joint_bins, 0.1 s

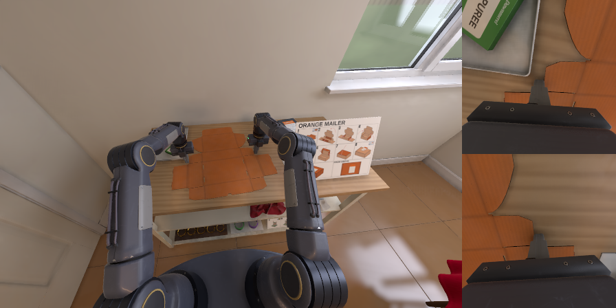R joints 4 67 1 39 -20 73 0, 672 -246 12, 0 3 -100, 4 -100 -3, 0. L joints -6 66 -5 49 -15 67 12, 654 159 12, 0 -3 -100, 4 -100 3, 0. Torso joints 412. Base. Head -8 47. Camera 53 -11 676, 68 -9 -73, -14 -99 0

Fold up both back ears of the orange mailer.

128 128 128 128 128 128 128 3 128 128 128 128 128 128 128 0 128 128 128 128 128 128
